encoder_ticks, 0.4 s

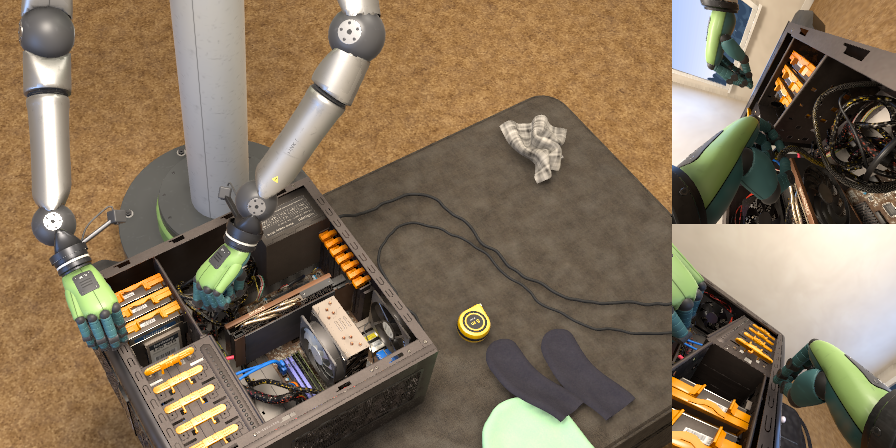R joints 36 6 -21 30 102 -23 -93, 704 -129 678, 37 24 -90, 78 44 44, 0, tips 11 47 121, 22 49 125, 3 54 126, -13 51 122, -27 53 110. L joints 56 11 -111 48 27 -12 29, 615 48 630, 31 19 -93, -51 86 1, 1, tips 18 -35 106, 19 -59 107, 7 -43 71, -10 -41 62, -21 -39 56. Camera 1533 134 2211, -57 6 -82, 3 100 5
2457,2117,1810,2386,3211,1789,986,0,11,47,121,22,49,125,3,54,126,-13,51,122,-27,53,110,2684,2172,783,2591,2353,1910,2381,1,18,-35,106,19,-59,107,7,-43,71,-10,-41,62,-21,-39,56

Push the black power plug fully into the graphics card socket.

2457,2117,1810,2386,3211,1789,985,0,12,45,120,22,48,125,4,51,125,-13,51,122,-27,53,109,2684,2172,781,2589,2355,1912,2380,12,17,-29,107,17,-68,108,7,-44,75,-10,-41,65,-21,-39,58
